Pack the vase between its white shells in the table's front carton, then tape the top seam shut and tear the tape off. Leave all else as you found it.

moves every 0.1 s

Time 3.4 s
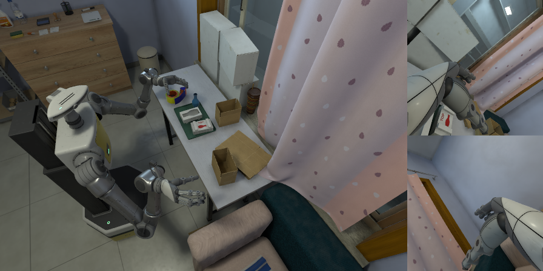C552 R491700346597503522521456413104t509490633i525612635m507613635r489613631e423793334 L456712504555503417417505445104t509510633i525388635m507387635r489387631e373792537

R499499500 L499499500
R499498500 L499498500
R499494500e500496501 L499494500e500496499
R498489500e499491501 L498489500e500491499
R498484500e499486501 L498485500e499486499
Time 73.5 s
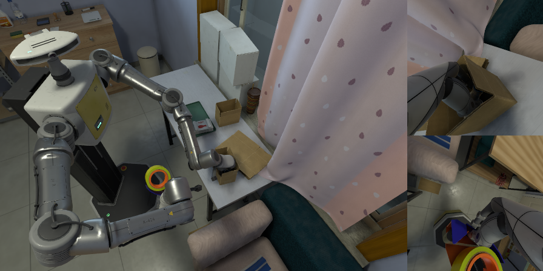C552 R458722344467563570481568429000t517542633i524556636m506556634r489555631e407645286 L525766401490597524404497472008t516467633i518432634m507452568r489453560e455690454

Rt493535481
Rt493535481 Lt499506501i499495500
Rt493535481 L498496502t499507501
Rt493535481 L498488502t499508501
Rt493535482 L499480502i500495501
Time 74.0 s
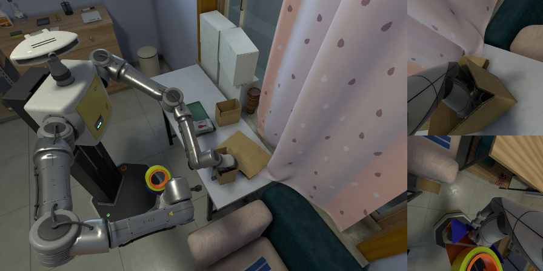C552 R458722344467563570481568429000t517542633i524556636m506556634r489554631e407645286 L525764401490597524404497473013t515470633i517429634m507452568r489453560e456689455

Rt493535482 L499475502t499503501i499496501m500501512r500504511
Rt493535481 L498471501498500500500t500497500i500500501
Rt493535481 L498465500494499498500t501489499i501507499m500500506r500501506e510482517
Rt493535482 L499459501491499496500t500500501i499500500e512479524
Rt493535482 L499454501488499495500t499503501i499498500m500500502r500500501e512479528
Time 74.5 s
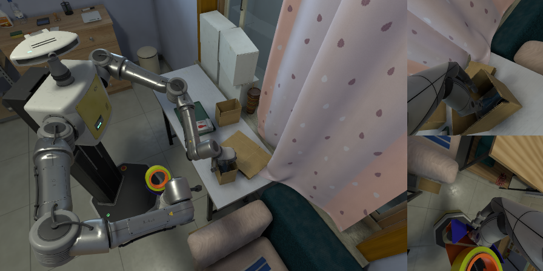C552 R458722344467563570481568429000t517542633i524556636m506556634r489554631e407645286 L525747401494598516404498472010t516467634i517430635m507453578r489456569e462680465

Rt493535482 L499454500487499495500m500500502e510481526
Rt493535482 L499464501489499496500
Rt493535482 L499476501493499498500m500500501
Rt493535481 L499488500
Rt493535481 L499496500499500500500
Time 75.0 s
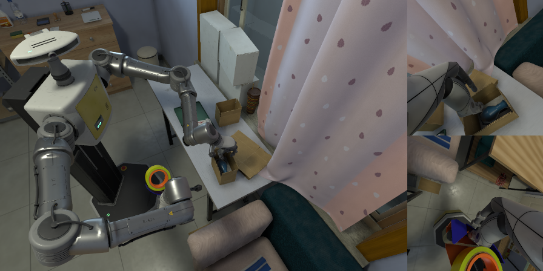C552 R458722344467563570481568429000t517542633i524556636m506556634r489554631e407645286 L525731400500600500404500471016t515472634i516427635m507453580r489457571e465673475

Rt493535482r499495497
Rt493535482
Rt493535481r500495498
Rt493535481r501496498
Rt493535482 L499499503
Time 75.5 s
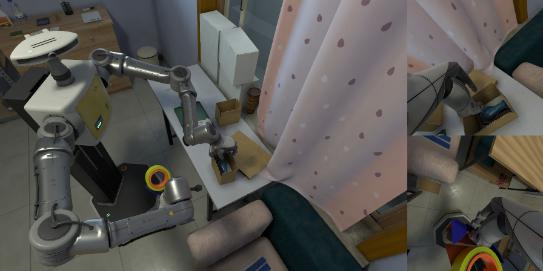C552 R458722344467564570481568429000t517542633i524556636m506556634r488555631e407645286 L525731400500600500404500471016t515472634i516426635m507453580r489457571e465673476

Rt493535482r500495498
Rt493535482
Rt493535482
Rt493535482
Rt493535482 Lt500498500
Rt493535482 L499503500498498499500t501495500i500503500
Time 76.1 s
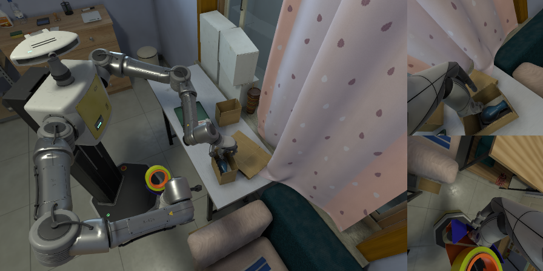C552 R458722344467563570481568429000t517542633i524556636m506556634r488554631e407645286 L525731400500600500404500471016t515472634i516426635m507453580r489457571e465673476

Rt493535482 L500510498495497499500t501494500i500504500
Rt493535482 L500518497492496498500t501495500i500504500
Rt493535482 L501524496489494497500t501495500i501504500
Rt493535482 L500527495489494497500t501495500i501504500
Rt493535482 L500526494490494498500t501495500i500504500e494521497
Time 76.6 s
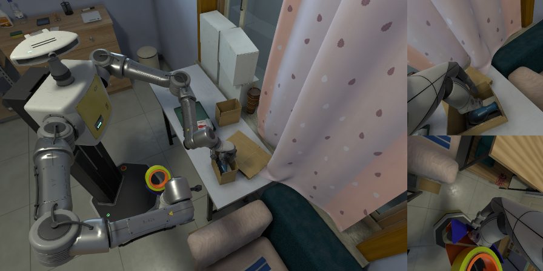C552 R458722344467564570481568429000t517542633i524556636m506556634r488554631e407645286 L526742397504599486407498463004t516463635i517432635m507453580r489457571e463683477

Rt493535482 L500524495492496498500t501495500i500504500
Rt493535482 L500521496495498498500t501496500i500504500
Rt493535482 L500520496497500498500t501496500i501504500
Rt493535482 L500520497497500499500t501496500i501505500
Rt493535482 L500518497t500496500i500505500
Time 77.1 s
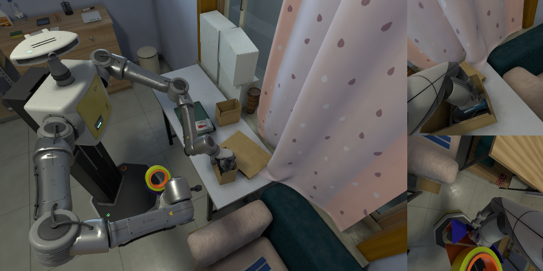C552 R458722344467564570481568429000t517542633i524556636m506556634r488554631e407645286 L527754393507597477409497460000t517456635i518439636m507453580r489457571e460691475

Rt493535482 L500516498498500499500i500505500
Rt493535482 L500512498i500505500
Rt493535482 L499510497t501493498i501507498m500500499
Rt493535482 L500509498t501487495i502513495m500500496r500500497e497502490
Rt493535482 L500508499t501495498i501504498
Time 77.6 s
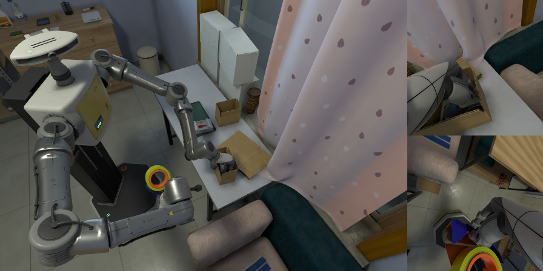C552 R458722344467564570481568429000t517542633i524556636m506556634r488554631e407645286 L527761392507597475409497460000t518455635i518443636m507453580r489457571e458695472

Rt493535482 L500507500t501495498i501505498m500500497r500500497
Rt493535482 L498507500501500500500t501492498i501506498m500500497r500499497
Rt493535482 L498506500505500502500t501490498i501508498r500499498
Rt493535482 L499505500509500503500t501490497m500500499
Rt493535482 L499504501511500504500t501491497m500500501r500500501
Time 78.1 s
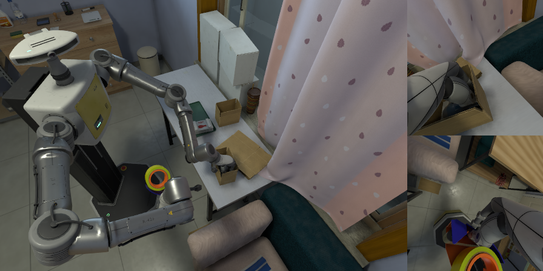C552 R458722344467564570481568429000t517542633i524556636m506556634r488554631e407645286 L528764391506598482409498460000t518454635i518442636m507453574r489456566e457695467

Rt493535482 L498503502512500504500t501491497
Rt493535482 L498503502512500504500t501491497
Rt493535482 L498504503513500504500t501491497e490492466
Rt493535482 L498504503512500503500t501491497e490492466
Rt493535482 L498503503509500502500t501491497e490496472
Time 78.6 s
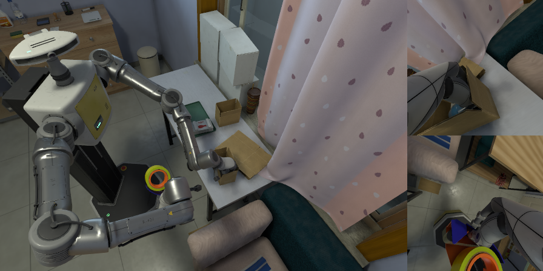C552 R458722344467564570481568429000t517542633i524556636m506556634r488554631e407646286 L528764392499600503408501460000t518454635i518442636m507453575r489456567e455690452

Rt493535482 L498497504t501491497e497493488
Rt493535482 L497489506499500500500t501491497e508488508
Rt493535482 L497478508496500499500t500495498i501505498m500500501r500500501
Rt493535482 L496472509494500499500t499506499i500495499m500500503r500501502
Rt493535482 L496465510496502499500t498516500i499486500m500500504r500501504
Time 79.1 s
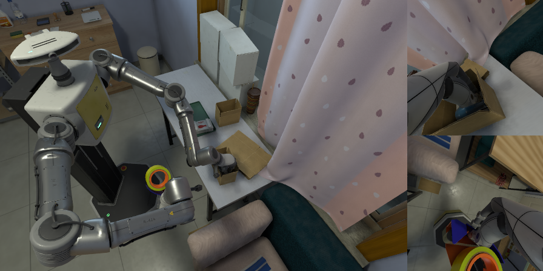C552 R458722344467563570481568429000t517542633i524556636m506556634r488554631e407645286 L527759394500600503408501460000t518454635i518442636m507453576r489456568e459684460

Rt493535482 L495458511498504500500t497517500i498485500
Rt493535482 L496454512499506500500e513471524
Rt493535482 L496453513500506501500
Rt493535482 L496460512500505501500i500499500
Rt493535482 L497470509500504501500
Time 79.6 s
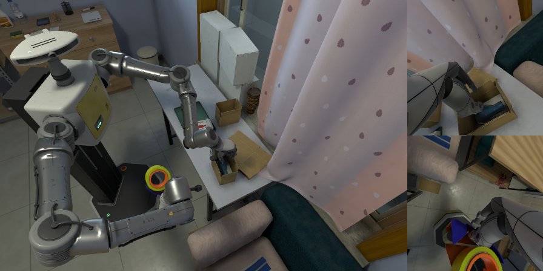C552 R458722344467563570481568429000t517542633i524556636m506556634r488554631e407645286 L525737400501600500405501467016t515472634i516427636m507453580r489457571e465670475

Rt493535482 L498482505
Rt493535482r500494497
Rt493535482 L499498501
Rt493535482
Rt493535481
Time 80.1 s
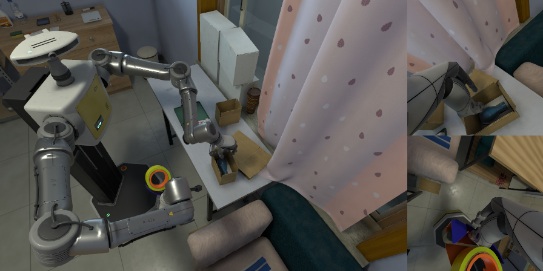C552 R458722344467563570481568429000t517542633i524556636m506556634r488554631e407645286 L525731401500600500405500470016t515472634i516427636m507453580r489457571e466668476

Rt493535481r501495498 B502495504
Rt493535481 B507485514
Rt493535482 B512472526
Rt493535482 B517461536
Rt493535482r500494497 B522453544
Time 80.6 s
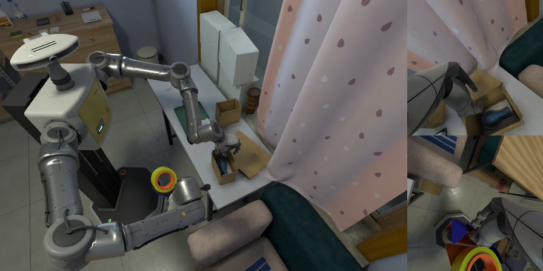C552 R468721342462564567486568428000t517542633i524556635m506556634r489554631e421646280 L531731403500600500407500463016t515472634i516427636m507453580r489457571e466668473

Rt493535482 B524450548
Rt493535481 B524450547
Rt493535481 B522453544
Rt493535481 B518461537
Rt493535481 B513472526
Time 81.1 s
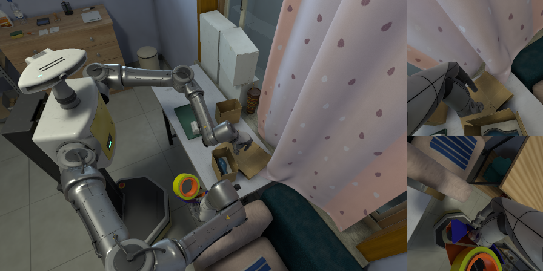C552 R493722337452563560498568427000t517542633i524556636m506556634r488554631e456645269 L545732408500600500414500448016t515472634i516427636m507453580r489457571e469668468

Rt493535481 B507485514
Rt493535481
Rt493535481
Rt493535481
Rt493535481
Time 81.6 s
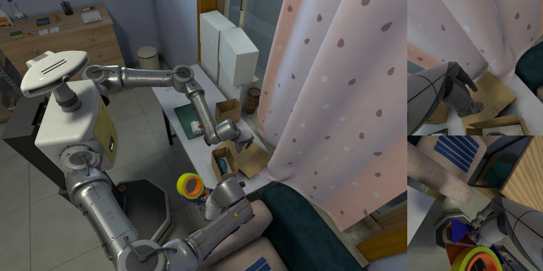C552 R496721338450564559500568427000t517542633i524556636m506556634r488554631e462645268 L546731410500600500416500446016t515472634i516427636m507453580r489457571e470668468

Rt493535481
Rt493535481
Rt493535481
Rt493535481
Rt493535481
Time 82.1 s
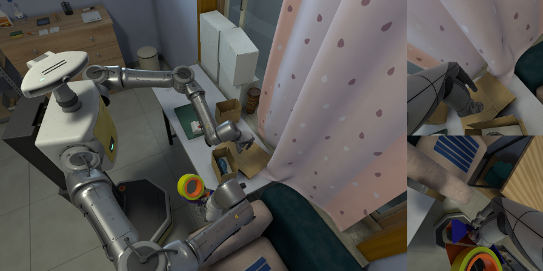C552 R496722337450563559500568427000t517542633i524556636m506556634r488554631e462645268 L546731409500600500416500446016t515472634i516427636m507453580r489457571e470668467

Rt493535481
Rt493535481 L496499505
Rt493535481 L492499512500501500500
Rt493535481 L486499523500502500500
Rt493535481 L479499533500503500500
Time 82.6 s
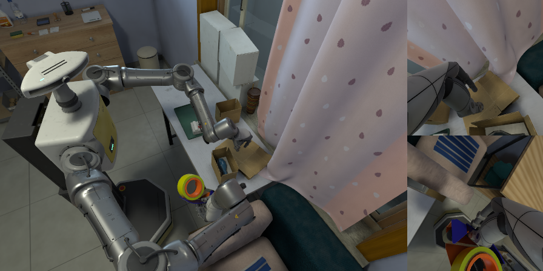C552 R496722337450563559500568427000t517542633i524556635m506556634r488554631e462645268 L543731414500600500415500448016t515472634i516427636m507453580r489457571e468668474

Rt493535481 L473499543500504500500e486498549
Rt493535481 L469499551500505500500e480494557
Rt493535481 L467499555500506501500e474494560
Rt493535481 L467500555500506501500e470496557
Rt493535481 L467500555500505501500e467495553
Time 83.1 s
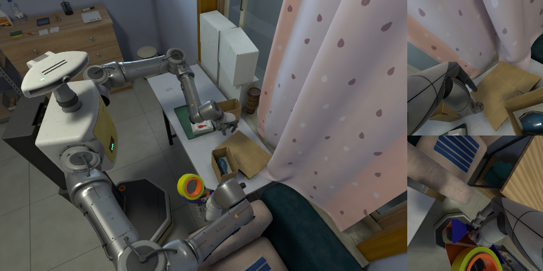C552 R496722338450563559500568427000t517542633i524556636m506556634r488554631e462645268 L528731440501600500410501456016t515472634i516427636m507453580r489457571e456666505

Rt493535481 L466499555500505501500e463493551
Rt493535481 L466499556500505501500e457494550
Rt493535481 L466500556500505501500e453493547
Rt493535481 L467499556500506501500e452488543
Rt493535481i495477488 L466501556500506501500e448488540
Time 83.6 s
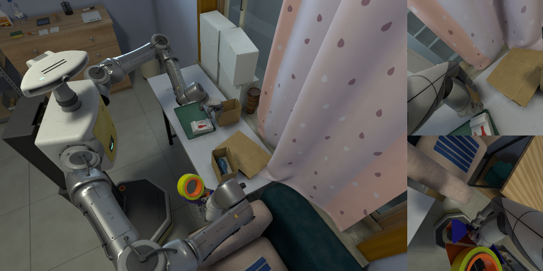C552 R496722338450563559500568427000t517542633i524556636m506556634r488554631e462646268 L512731467501600500407501464016t515472634i516427636m507453580r489457571e432661531

Rt493535481 L467499555500505501500e446487534
Rt493535482 L467500554500505500500e444486530
Rt493535482i495479489 L473510543499504500500
Rt493535481 L483523528500503501500
Rt493535481 L492529514500501501500
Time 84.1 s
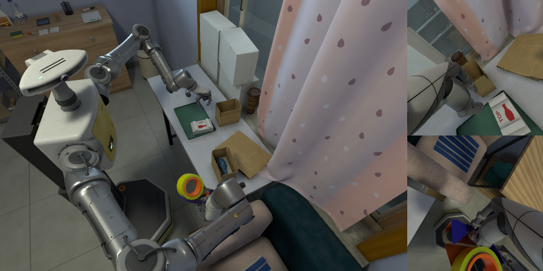C552 R496721338450564559500568427000t517542633i525556635m506556634r488554631e462645268 L496734493501600500404501473016t515472634i516427636m507453580r489457571e407658544

Rt493535482i495478489 L497525504
Rt493535482 L499515500
Rt493535482 L498505500
Rt493535481 L498500500
Rt493535481
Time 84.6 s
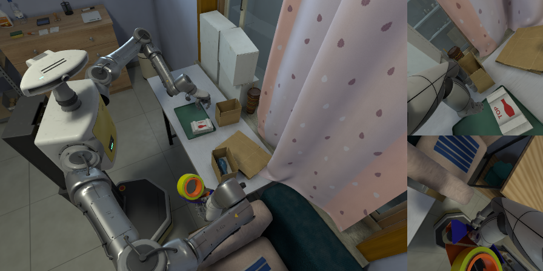C552 R496722338450564559500568427000t517542633i525556635m506556634r488554631e462645268 L495744495500600500404500473016t515472634i516427636m507453580r489457571e407662544

Rt493535482
Rt493535482 L500499500
Rt493535481
Rt493535481 L501499499
Rt493535482
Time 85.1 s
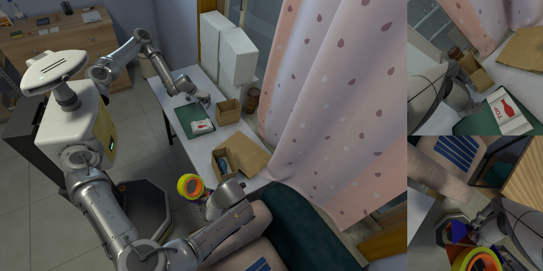C552 R496722338450564559500568427000t517542633i525556635m506556634r488554631e462645268 L495744495500600500404500473016t515472634i516427636m507453580r489457571e407662544

Rt493535482
Rt493535482
Rt493535481
Rt493535482
Rt493535482 L501505498
Rt493535482 L504512496
Rt493535482 L509522494
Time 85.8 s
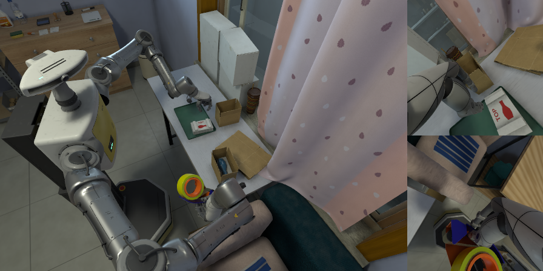C552 R496722338450564559500568427000t517542633i525556635m506556634r488554631e462645268 L497747494500600500404500473016t515472634i516427636m507453580r489457571e409664543

Rt493535481 L512530494e518522491
Rt493535481 L512533493e518523490
Rt493535481 L511530493e517523489
Rt493535481 L507524495
Rt493535482 L503518498
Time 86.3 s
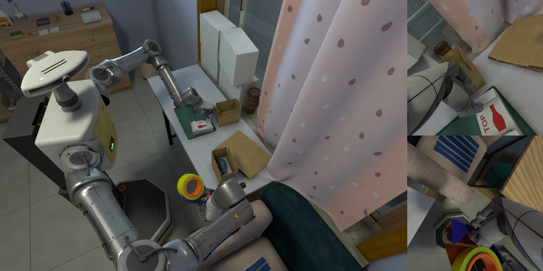C552 R496722338450564559500568427000t517542633i525556635m506556634r488554631e462645268 L503763490499600500404499473016t515472634i516427636m507453580r489457571e417676539

Rt493535482 L501515499
Rt493535481 L500515500
Rt493535481 L499514500
Rt493535481 L499512500t500498500i500502500
Rt493535481 L499508500t501494500i500506500
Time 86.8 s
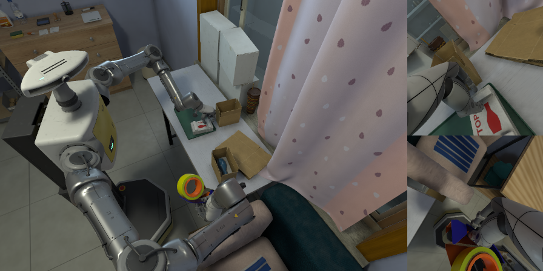C552 R496722338450564559500568427000t517542633i525556635m506556634r488554631e462645268 L503771490500600500404500473015t515471634i516428636m507453580r489457571e417682537

Rt493535481 Li500506500
Rt493535481 Lt501495500i501506500
Rt493535481 Lt501495500i501506500
Rt493535481 Li501506500
Rt493535481 Lt501494498i501507497
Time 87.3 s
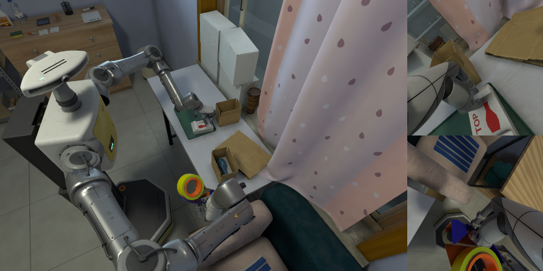C552 R496722338450564559500568427000t517542633i525556635m506556634r488554631e462645268 L503771490500600500404500473006t516466635i517435637m507453580r489457571e417682537

Rt493535481 Lt501487495i502514494m500500497r500500497
Rt493535482 Lt502479493i503520492
Rt493535482 Lt502480493i503519493m500500497r500500497
Rt493535481i495478488 Lt502480493m500500497r500500497
Rt493535481 Lt502481493m500500497r500500497
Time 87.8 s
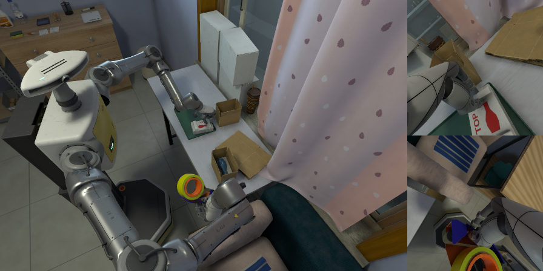C552 R496722338450564559500568427000t517542633i524555635m506556634r488554631e462645268 L503771490500600500404500473004t516464634i517436635m507452575r489457567e417682537

Rt493535482 Lt501481494m500500497r500500497
Rt493535482i495477488 Lt501481494m500500497r500499497
Rt493535482 L499498500t501481494m500500497r500499497
Rt493536481 L499491500t501481493m500500497r500499497
Rt493536482i495478489 L499481500t501481493m500500497r500499498
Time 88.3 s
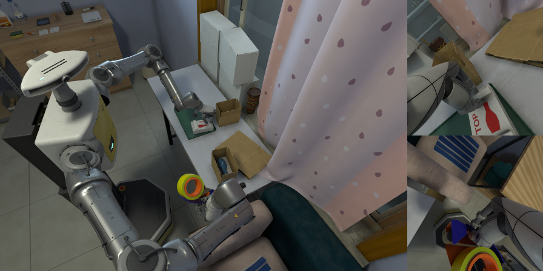C552 R496722338450564559500568427000t517542633i525555635m506556634r488554631e462645268 L503770490500600500404500473004t516465634i517436635m507452571r489456562e417682537

Rt493536482 L499467500t501481493m500500497e500477505
Rt493536481i495478488 L498455501t501481494m500499498r500498499e500467506
Rt493535482i495477488 L499447500t501481494
Rt493535481 L499443499t501481494
Rt493536481 L500443493500503500500t501481493
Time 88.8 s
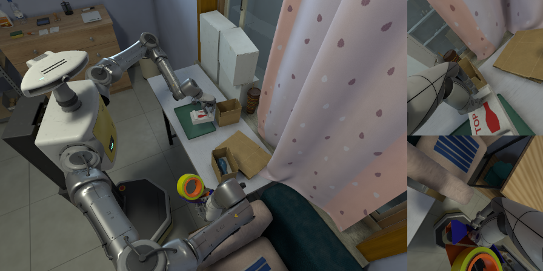C552 R496722338450563559500568427000t517542633i525555635m506556634r488554631e462646268 L503743490501600500404501473005t516465634i517436635m507451568r489453560e415666541

Rt493536481i494478488 L503446484500507500500t501481493e504467499
Rt493536481i494479489 L507459467500515501500t501481493e516476491
Rt493536481 L512473451500523501500t501481494e525486487
Rt493536481i494479489 L514487442500527500500t501481494e531495483
Rt493536481 L514495440500528500500t501481494e536499477
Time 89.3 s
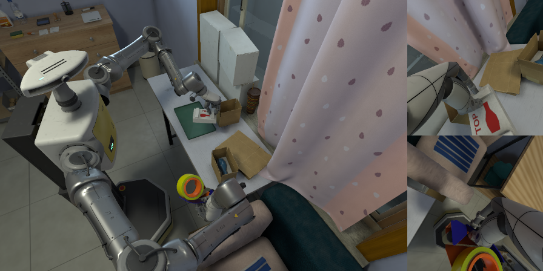C552 R496722338450564559500568427000t517542633i526555635m506556634r488554631e462645268 L508728470500600500400500504005t516465634i517436635m507451568r489453560e424655536

Rt493536481 L513500440500529500500t501481493e537501474
Rt493536481 L513499440500529500500t501481493e537499472
Rt493536481 L513499439499528499500t501481493e538497467
Rt493536481 L514499439499528499500t501481494
Rt493536481i494478488 L514499440499528500500t501481494
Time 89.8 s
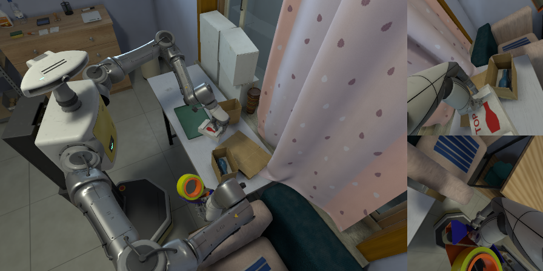C552 R496722338450564559500568427000t517542633i525555635m506556634r488554631e462645268 L517728434500600501419499559005t516464634i517436635m507451568r489453560e444653520

Rt493536481 L514499440499528500500t501481494
Rt493536481m500496498 L514499440499528499500t501481493
Rt493536481i494479489 L514499442499528499500t501481493
Rt493536481 L512498447500525499500t501481493
Rt493536481 L510498455500521499500t501481494
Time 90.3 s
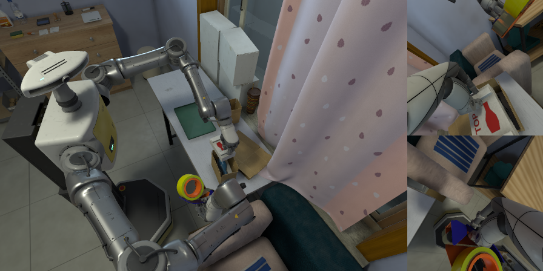C552 R496722337450564559500568427000t517542633i525555635m507556634r488554631e462645268 L525728406500600501454500589005t516464634i517436635m507451568r489453560e462648494

Rt493536481 L506499468499515500500t501481494
Rt493536481 L503499479499510500500t501481494
Rt493536481 L500499490500506499500t501481494
Rt493536481 L498499497500502499500t501481493
Rt493536481 Lt501481493
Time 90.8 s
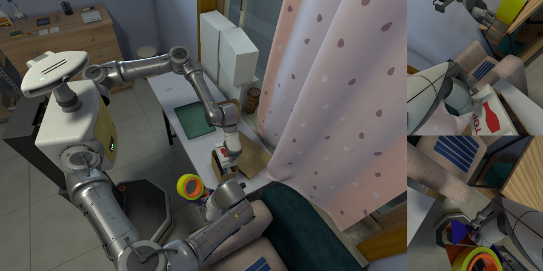C552 R496722338450564559500568427000t517542633i525555635m507556634r488554631e462645268 L527728395500600500470500595005t516464634i517436635m507451568r489453560e466653484

Rt493536481 Lt501481493
Rt493536481 Lt501481494
Rt493536481 Lt501481494
Rt493536481 L498499502t501481494
Rt493536481 Lt501481493
Rt493536481r501493497 L498499502t501481493
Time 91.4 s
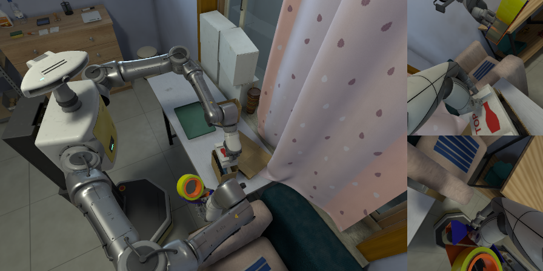C552 R496722337450563559500568427000t517542633i525555635m507556634r488554631e462645268 L527728395500600500470500595005t516465634i517436635m507451568r489453560e466653484

Rt493536481 Lt501481493
Rt493536481 Lt501481494
Rt493536481r500494497 Lt501481494
Rt493536481 L498500500501500501500t501481494
Rt493536481 L498503499504500501500t501481493
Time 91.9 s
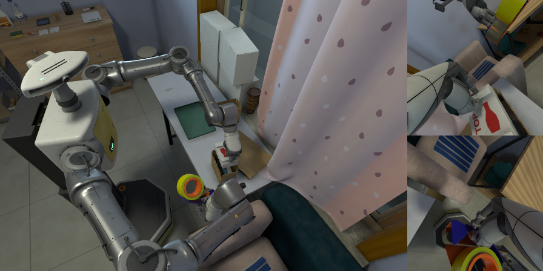C552 R496722338450564559500568427000t517542633i525555635m507556634r489554631e462645268 L527729395499600501470499595005t516465634i517436635m507451568r489453560e466653484

Rt493536481 L498506498508500502500t501481493
Rt493536481 L498508498511499503500t501481493
Rt493536481 L498510498510499502500t501481494e506496476
Rt493536481 L498512498506500501500t501481494e504501482
Rt493536481 L499512499503500500500t501481494
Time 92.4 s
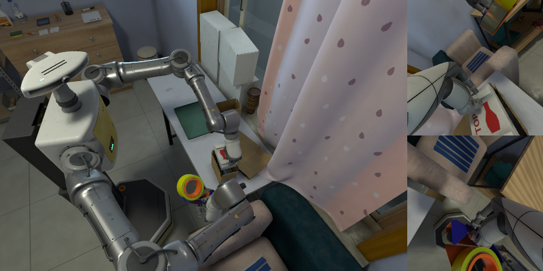C552 R496722337450563559500568427000t517542633i525555635m507556634r489554631e462645268 L526735395495599516469484594005t516465634i517436635m507451568r489453560e468651475

Rt493536481 L499510498500500500500t501481493
Rt493536481 L500508497497500499500t501481493
Rt493536481 L499506498495500498500t501481493
Rt493536481 L498505501493500497500t501481494
Rt493536481 L497506504492500497500t501481494
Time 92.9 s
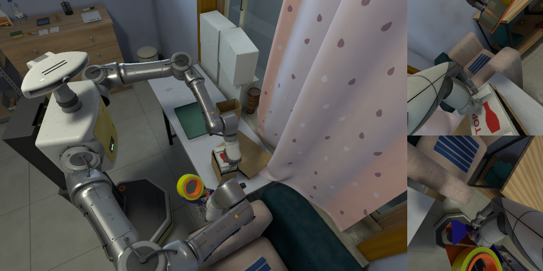C552 R496722337450563559500568427000t517542633i525555635m507556634r489554631e462646268 L527739393498600508469492595005t516464634i517436635m507451568r489453560e468656476

Rt493536481r500493497 L497509506492500497500t501481494
Rt493536481 L497515506494500498500t501481493
Rt493536481 L497519505496500499500t501481493
Rt493536481 L498522502t501481493
Rt493536481 L499522500t501481494e501517493
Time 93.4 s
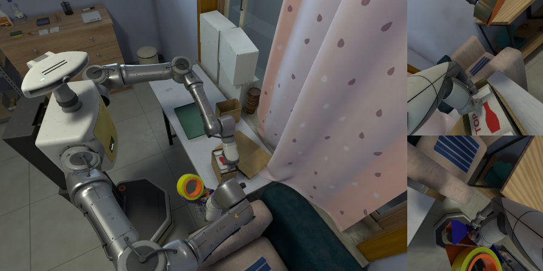C552 R496722338450564559500568427000t517542633i525555635m507556634r489554631e462646268 L526749395500600500469500595005t516464634i517436635m507451568r489453560e467664481

Rt493536481 L499519499501500500500t501481494e503512488
Rt493536481 L499517499502500500500t501481494
Rt493536481r500493496 L498514499t501481493
Rt493536481 L498512501t501481493
Rt493536481 L497509503499500499500t501481493
